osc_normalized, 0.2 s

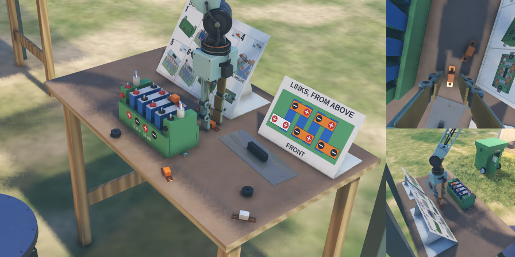R 679 -575 836, -1 -1 -100, 99 12 -1, 44. Base. Camera -320 -1713 1787, 53 65 -55, 79 -61 3

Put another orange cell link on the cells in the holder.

[-0.001, 0.000, -0.033, 0.003, 0.005, 0.000, 0.96, 0.000, 0.000, 0.000]
